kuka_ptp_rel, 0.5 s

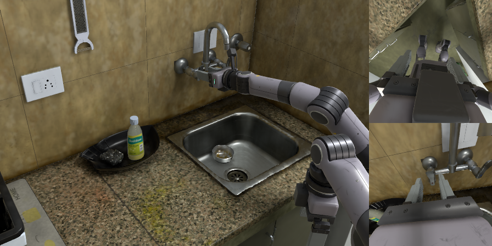R joints 138 -2 135 73 121 -2 -91, 616 -589 1117, 69 -69 -23, -71 -70 0, 41. L joints 145 21 -99 89 -39 103 -111, 326 86 1105, 0 0 -100, 0 -100 0, 94. Torso joints 222. Camera 519 683 1745, 11 -83 -55, -99 -14 2

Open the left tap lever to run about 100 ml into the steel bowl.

R: PTP_REL {A1 -1.74, A2 8.00, A3 7.49, A4 -9.88, A5 -2.62, A6 -5.93, A7 -4.75}
